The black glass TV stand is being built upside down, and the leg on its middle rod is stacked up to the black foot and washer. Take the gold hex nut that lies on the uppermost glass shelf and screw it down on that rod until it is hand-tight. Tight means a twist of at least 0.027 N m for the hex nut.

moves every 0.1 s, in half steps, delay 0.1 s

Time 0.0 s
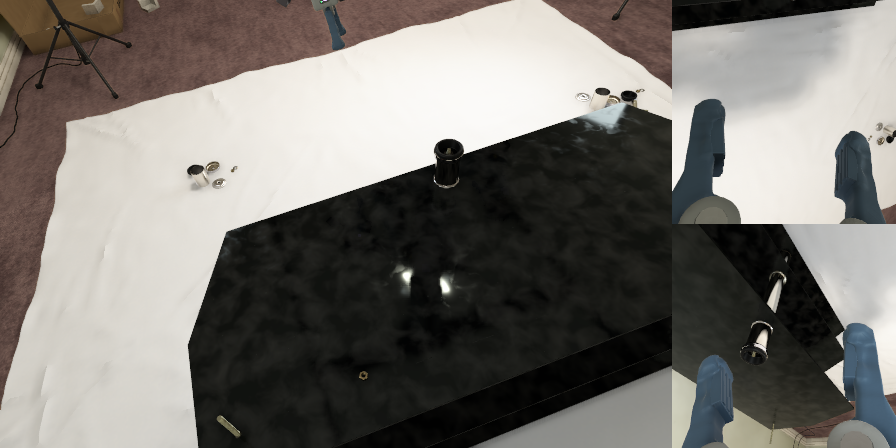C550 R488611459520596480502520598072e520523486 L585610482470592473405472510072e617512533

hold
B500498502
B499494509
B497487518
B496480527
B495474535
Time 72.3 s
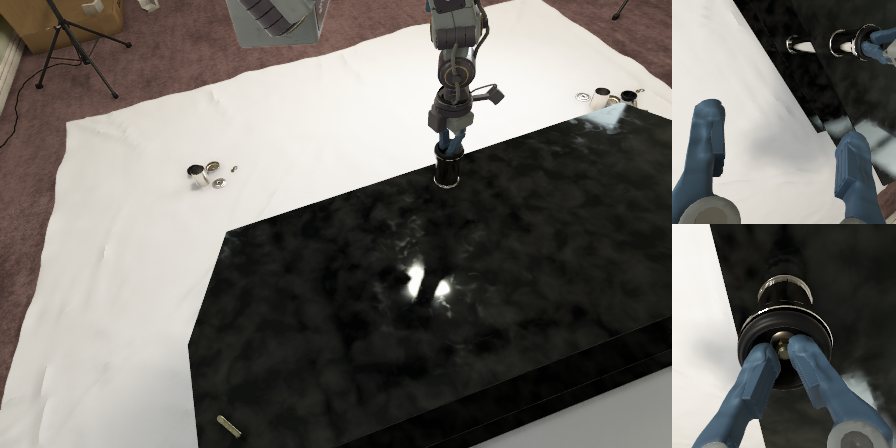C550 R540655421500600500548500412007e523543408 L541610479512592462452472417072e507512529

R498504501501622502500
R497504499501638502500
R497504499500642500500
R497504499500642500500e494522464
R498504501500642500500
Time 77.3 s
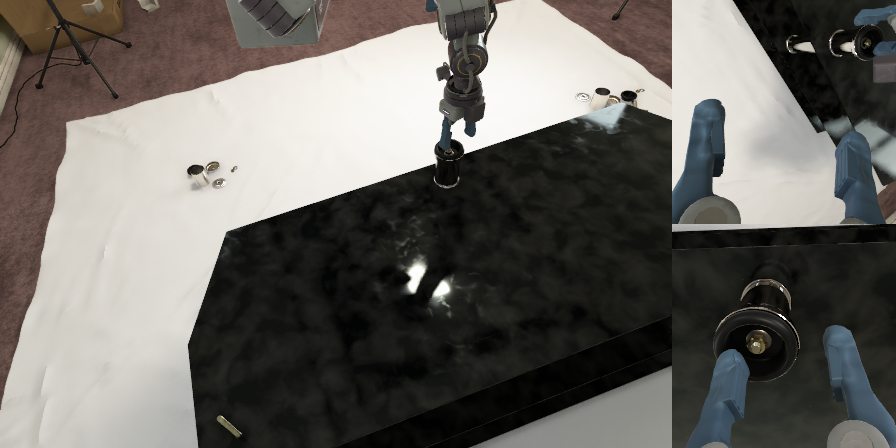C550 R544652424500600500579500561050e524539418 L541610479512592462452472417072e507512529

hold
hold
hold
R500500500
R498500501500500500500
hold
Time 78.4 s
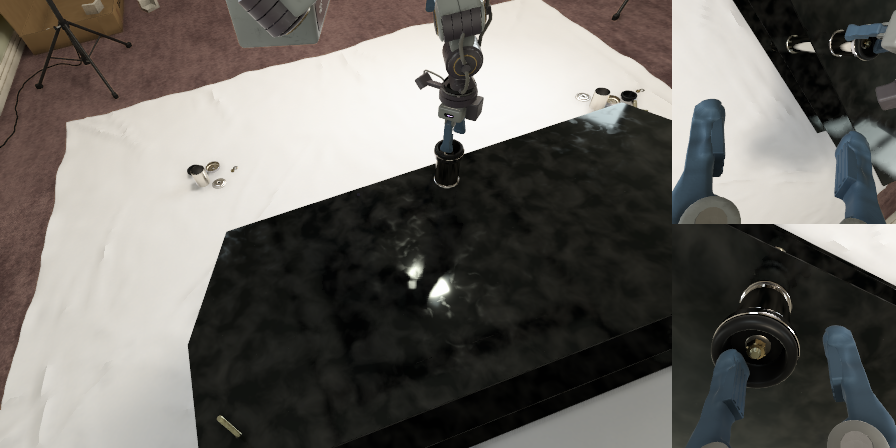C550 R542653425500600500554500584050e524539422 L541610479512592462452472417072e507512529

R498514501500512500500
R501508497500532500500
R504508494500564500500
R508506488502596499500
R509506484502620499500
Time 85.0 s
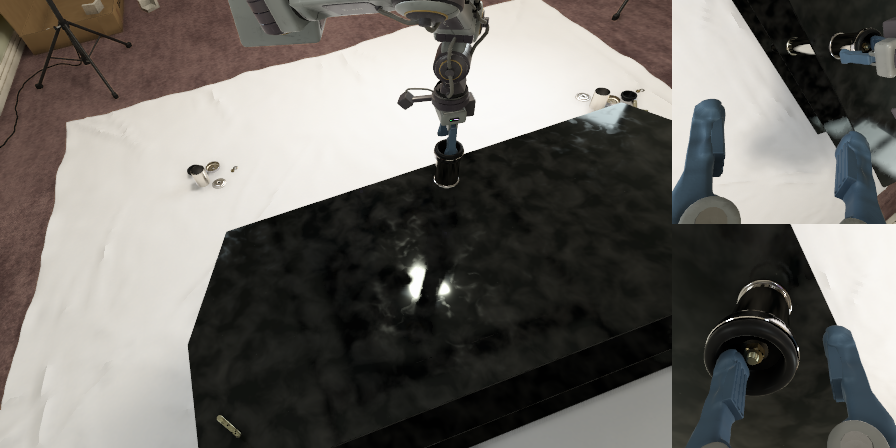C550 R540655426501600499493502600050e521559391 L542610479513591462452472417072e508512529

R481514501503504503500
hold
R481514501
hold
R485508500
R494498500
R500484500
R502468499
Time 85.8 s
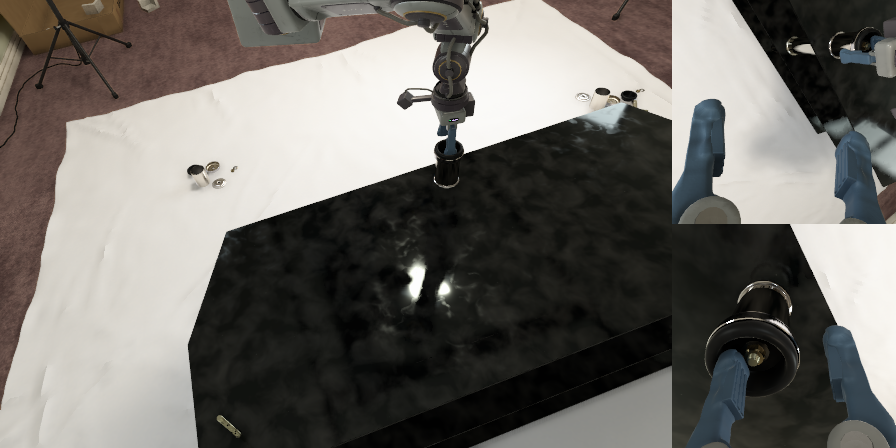C550 R539655426501600499493501600050e521558390 L542610479512591462452472417072e508512529

R508444499503500501522
R511426500501496502500
R513414501500490500500
R518412502500482500500
R522420502500478500500
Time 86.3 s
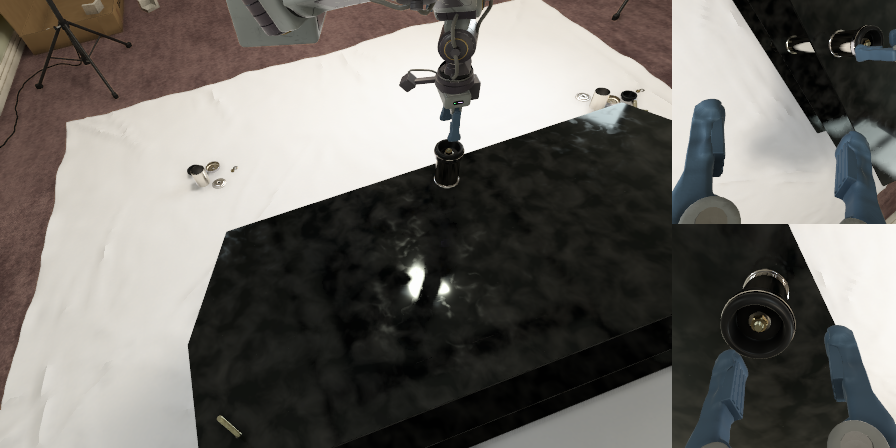C550 R540644426500600500492500600055e518551389 L541610479512591462452472417072e507512529

R527436502500476500500
R522458502499482503500
R513478501
R504492500500496500500
R500498500500498500500
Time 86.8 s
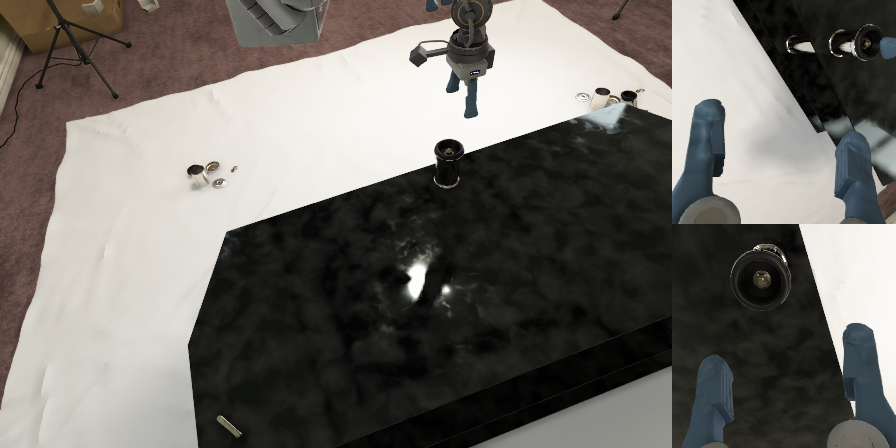C550 R545631426500600500478500598072e515543390 L541610479512592462452472417072e507512529

hold
hold
hold
hold
hold
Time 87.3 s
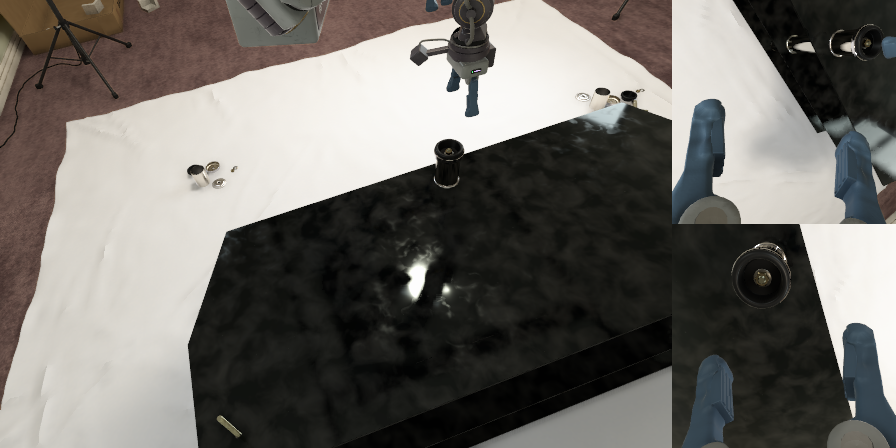C550 R545631426500600500477500597072e514543390 L541610479512592462452472417072e507512529

hold
hold
hold
hold
hold
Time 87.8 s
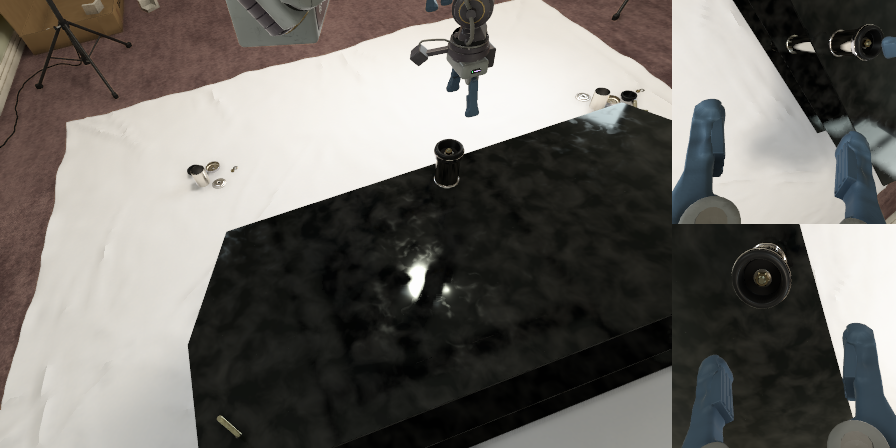C550 R545631426500600500477500597072e515543390 L541610479512592462452472417072e507512529

done
